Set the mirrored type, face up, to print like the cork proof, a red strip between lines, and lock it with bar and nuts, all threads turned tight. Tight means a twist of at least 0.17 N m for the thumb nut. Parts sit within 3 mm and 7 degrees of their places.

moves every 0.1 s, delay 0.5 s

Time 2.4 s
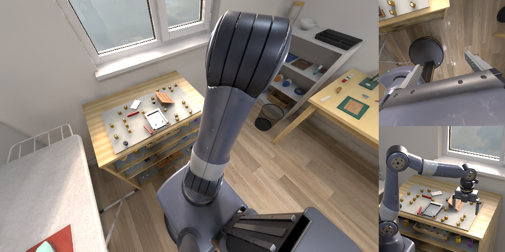C555 R552609374500600500579500561110e521526299 E462555

hold
E509500
E533500
E565499
E598499
E622499
E633499
E628499
E609499
E577499
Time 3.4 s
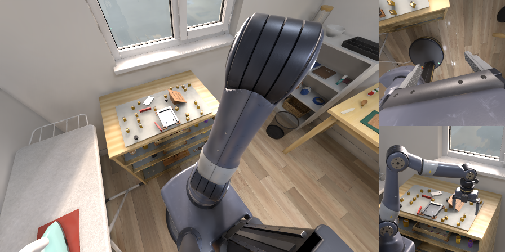C555 R582609359500600500591500542110e535526293 E475555

hold
hold
hold
hold
hold
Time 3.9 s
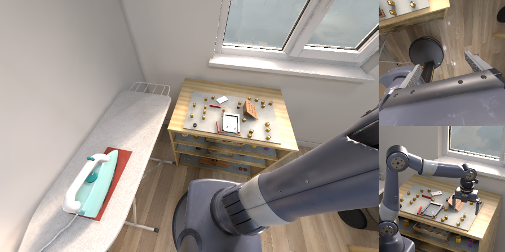C555 R641609287500600500598500480110e564526261 E511555

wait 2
B501500497
B506502487
B514504471
B522505456
B528506444
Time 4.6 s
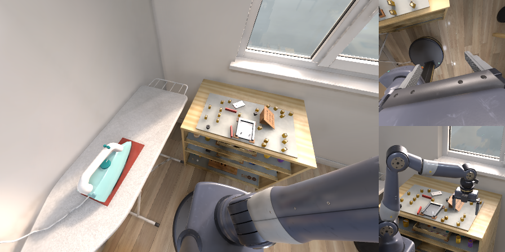C555 R644609278500600500597500474110e566526257 E515555

B532507435
B533508430
B533507430
B532507434
B528506443
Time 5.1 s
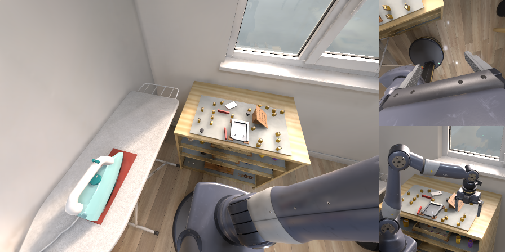C555 R644609278500600500597500474110e566526257 E515555

B522505453
B515503468
B507502484
hold
hold
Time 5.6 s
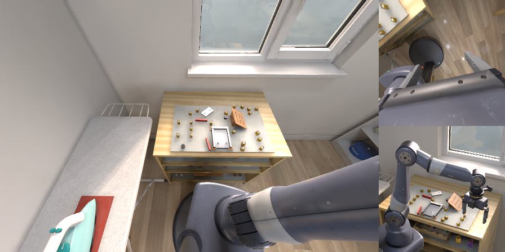C555 R644609278500600500597500474110e566526257 E515555

hold
hold
R495505505500497500460
R490512511500493500460
R482523521500488500460
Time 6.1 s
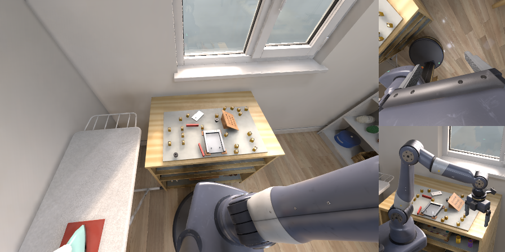C555 R644609278500600500597500474110e566526257 E515555

R474533529500483500460
R469539534500480500460
R467541535501479500460
R466542536501479500467
R466541537500479500500
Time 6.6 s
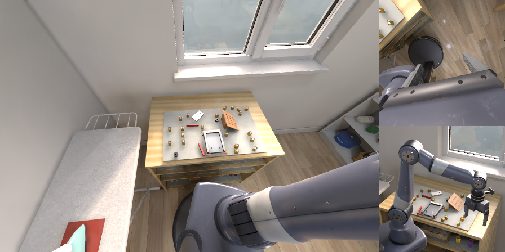C555 R640615283500600500599500484091e565526258 E515555

R467542537500478500500
R467542537501478501500
R466542537501478501500
R467541536501479500500
R469539535501479500500
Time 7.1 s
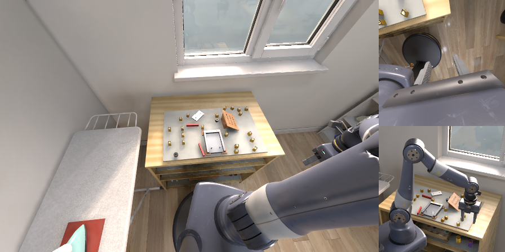C555 R622637302500600499597500523046e566527265 E515555

R472535532500481500500
R479526524500486500500
R487517515501491500500
R494508506
hold
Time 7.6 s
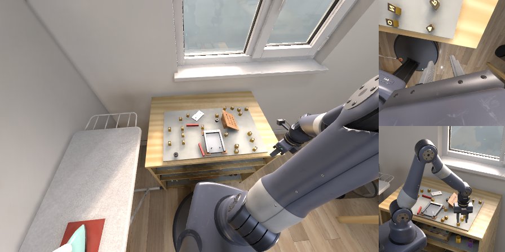C555 R604660322500600500580500560040e572533283 E515555

hold
hold
hold
hold
R501499499
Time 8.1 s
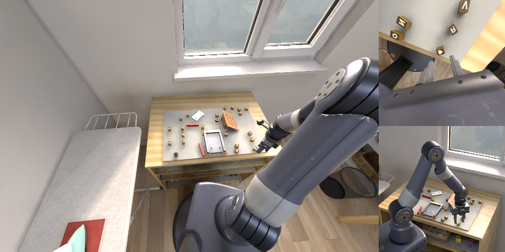C555 R598668329500600500570500571040e573537292 E515555

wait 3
R498503502
R495507506
R492514510500499500500
R491519512
R493519508
R496514504
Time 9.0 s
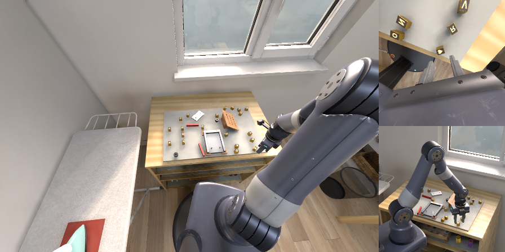C555 R598668329500600500570500571040e573538292 E515555

R498509501
R500506500
hold
hold
R500500499
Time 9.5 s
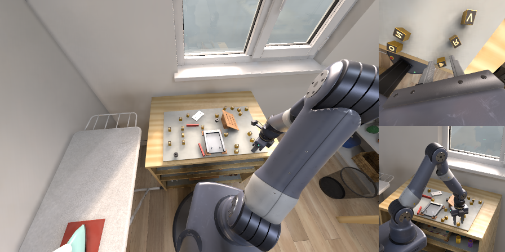C555 R594676334500600500570500572040e574543300 E515555

R500498499
hold
R499498498499500500472
hold
hold
hold
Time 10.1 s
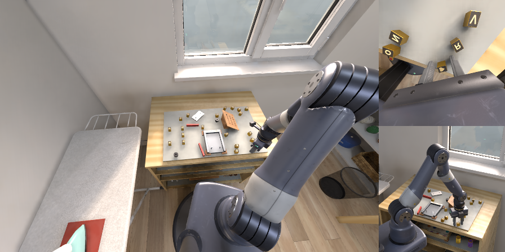C555 R594678334500600500570500572040e574544301 E515555

hold
hold
hold
R500495500501499500491
R499489500501501500500
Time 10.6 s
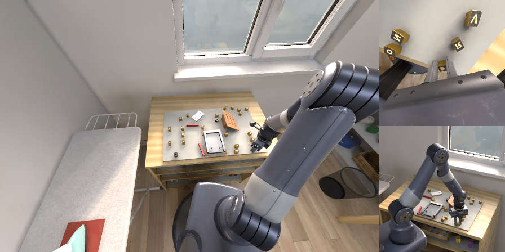C555 R594678334500600499570501572019e574544301 E515555

R492482501500509500500
R482480504499519501500
R468484508500533500500
R456492512500546500500
R451496513500551500500
R450497513500552500500
R450497513500552500500
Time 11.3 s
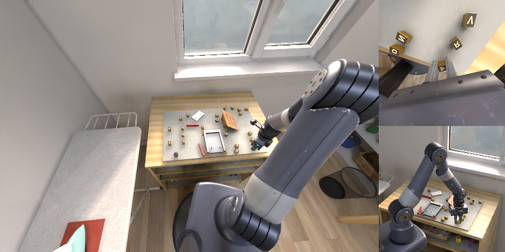C555 R591672335500600500576500565019e570540297 E515555

R450498513500553501500
R451498513500553501500
R451498513500552500500
R452497514501551500500
R454497513501549500500
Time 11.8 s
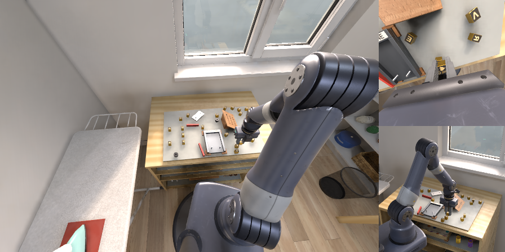C555 R567669341501600499599499484019e555537299 E515555

R464498510500539501500
R476499506500526501500
R489499502500514500500
R496499501
R500499500
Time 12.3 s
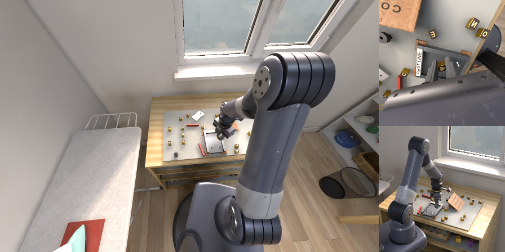C555 R541667349501600500543499410019e542539302 E515555

hold
hold
hold
R501505500
R501511500
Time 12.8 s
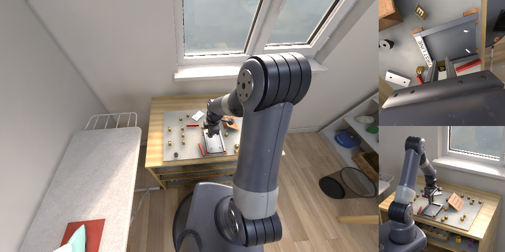C555 R531667352501600499510499400019e538540303 E515555

R500512500
R500511500
R499509500501501501500
R498507501
R498504501500500500500
R499502501500500500510
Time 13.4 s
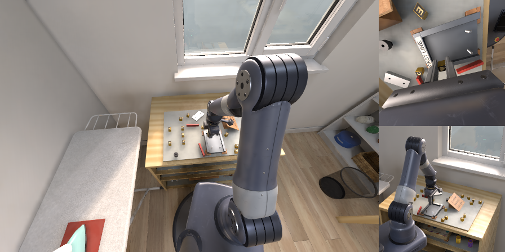C555 R532670352500600499510499401019e538542305 E515555

R500501500500500500504
R500500499
hold
hold
hold
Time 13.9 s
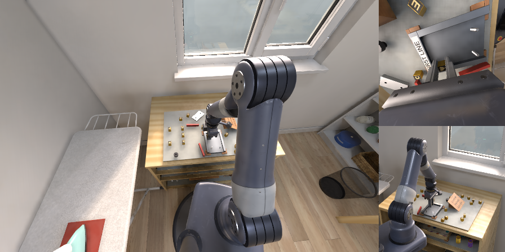C555 R531675352500600500509500400019e537544308 E515555

R501494499
R501489499
R500486499
R500482499
R501473499
R504465502500501500500
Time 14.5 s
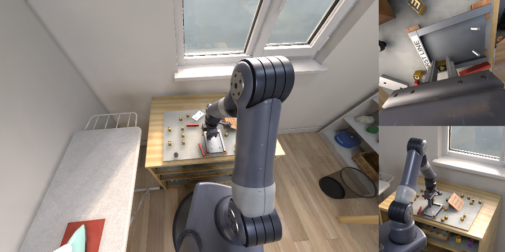C555 R530674352500600500509500400023e537543308 E515555

R515465512500506500500
R528471524500513500507
R541483534500518500500
R549494540500521500500
R553500544500523500500
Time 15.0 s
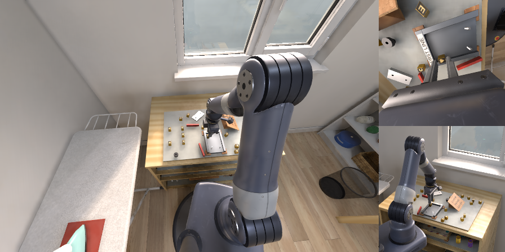C555 R531662353500600500509500400023e539537299 E515555

R553500545500524500500
R552500544500523499500
R552500543500523499500
R551501543501523499500
R549505541501522499500
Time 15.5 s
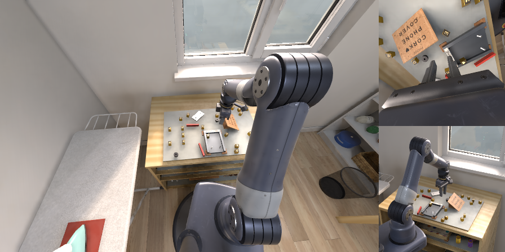C555 R553654372499600499475499403030e549542306 E515555

R535523529501516500500
R519539516501509500500
R507537506
R501525501
R499512499
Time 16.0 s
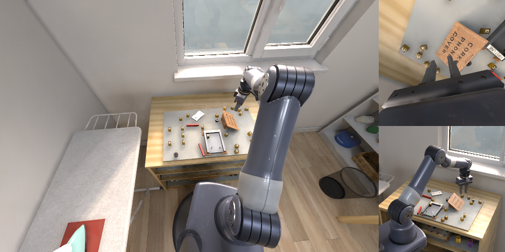C555 R580655395500600499437499423030e563559321 E515555

hold
hold
hold
hold
R505501497
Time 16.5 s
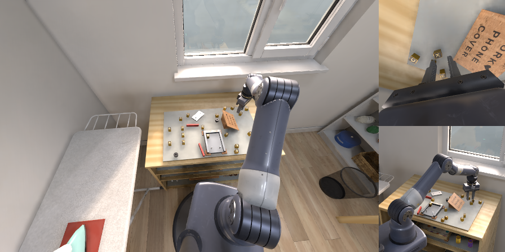C555 R585670399500600500431500428030e566570328 E515555

R510504495
R511507495
R509509496
R506507497
R503504498500500500482
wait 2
